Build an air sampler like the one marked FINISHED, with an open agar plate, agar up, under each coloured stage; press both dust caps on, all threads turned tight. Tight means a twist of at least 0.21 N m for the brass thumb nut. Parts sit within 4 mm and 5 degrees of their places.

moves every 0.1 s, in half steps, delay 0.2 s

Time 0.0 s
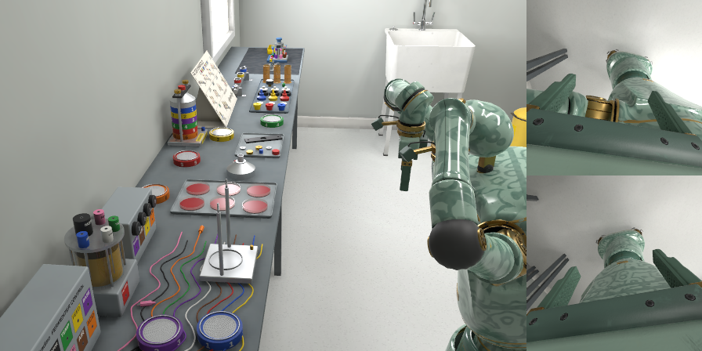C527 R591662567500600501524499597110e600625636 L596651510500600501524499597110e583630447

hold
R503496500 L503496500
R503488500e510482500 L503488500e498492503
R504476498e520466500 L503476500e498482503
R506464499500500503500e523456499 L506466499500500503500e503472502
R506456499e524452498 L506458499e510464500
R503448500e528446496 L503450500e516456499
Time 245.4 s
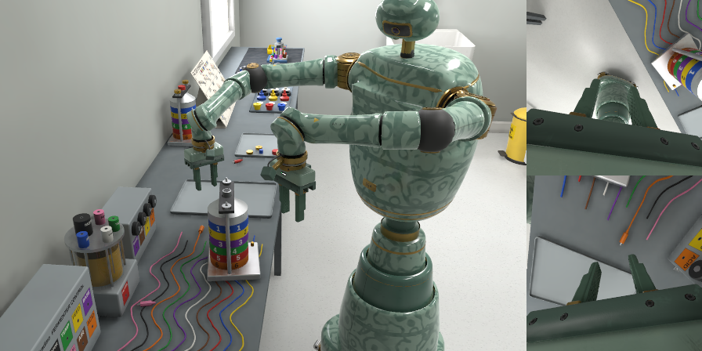C527 R454694616501600500417501444042e491623677 L513660523500600500439500580042e584601506

hold
R500500500500500500500
hold
hold
hold
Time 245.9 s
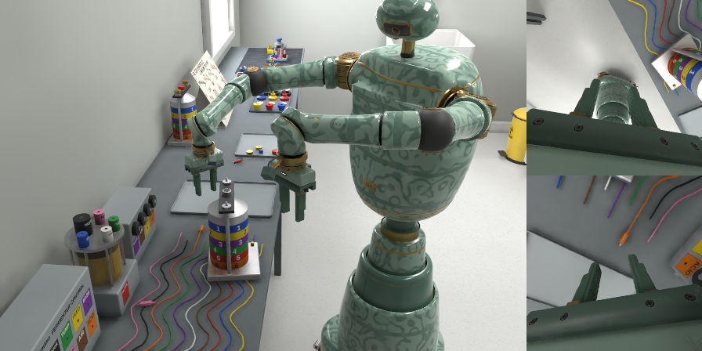C527 R454697617500600500420500440042e491626677 L514660523500600500439500580042e584601506

R502498501
B499499496
B497494485
B495488469
B492482454
B489477442
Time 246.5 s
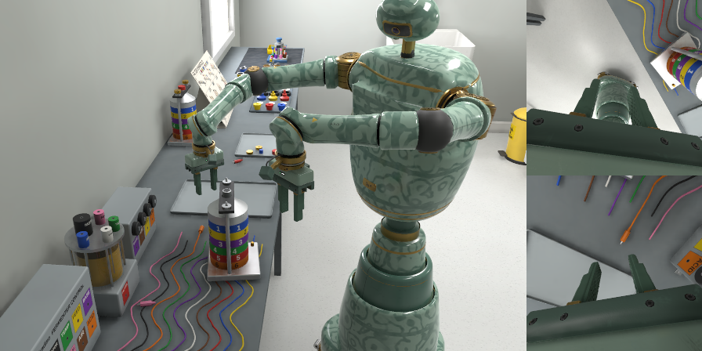C527 R454697620500600500419500441042e492626680 L512660525500600500441500581042e582601507

B487474434
B486474430
B486474431
B487475436
B489478444
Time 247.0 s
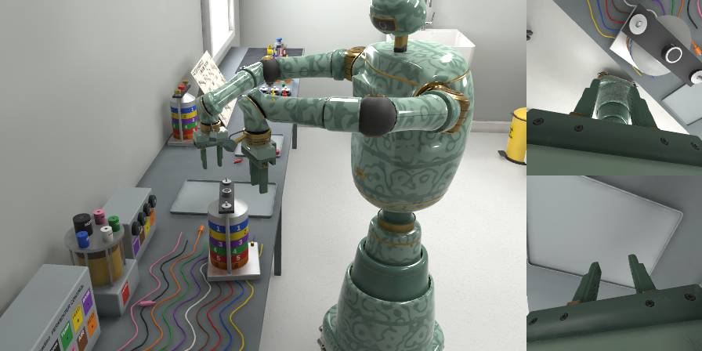C527 R455697668500600500408500460042e506626718 L492660563500600500460500591042e557601530

B492483456
B495489472
B498495487
B500496490
B500492478
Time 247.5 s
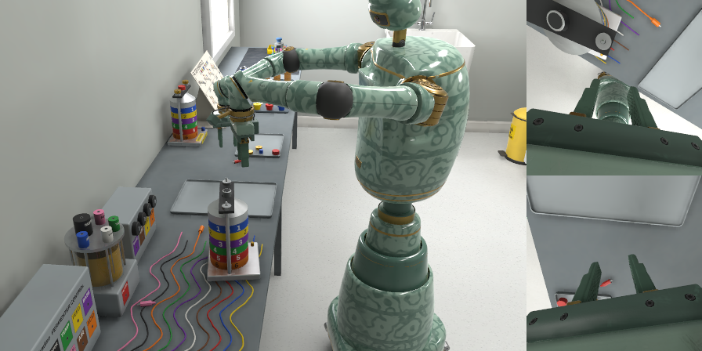C527 R466697708500600500402500478042e524626747 L482660598500600500477500597042e539601553

B500484462
B499478447
B499473437
B499471431
B499471430
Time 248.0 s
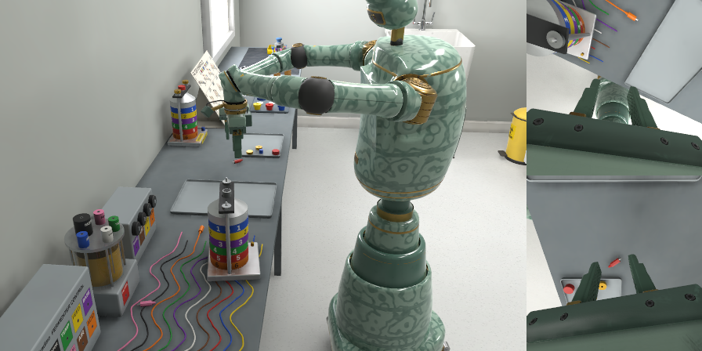C527 R472697729500600500401500489042e535626763 L476660618500600500488500599042e529601567

B498472431
B498474437
B499478447
B500484462
B500491477
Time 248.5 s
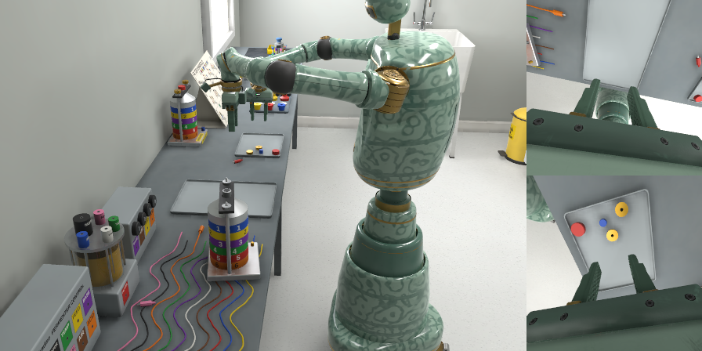C527 R496697777500600500401500514042e565626794 L472660669500600500513500599042e510601606

B500496490
B502495487
B505489473
B508481456
B510475443
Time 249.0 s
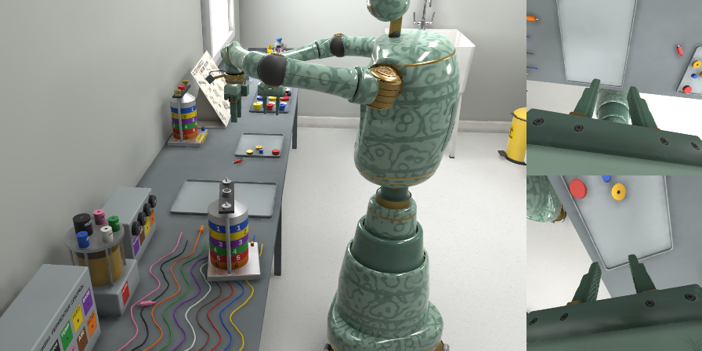C527 R507697792500600500403500523042e577626803 L474660686500600500522500598042e506601621

B511472434
B511471431
B511471431
B511473436
B510476444
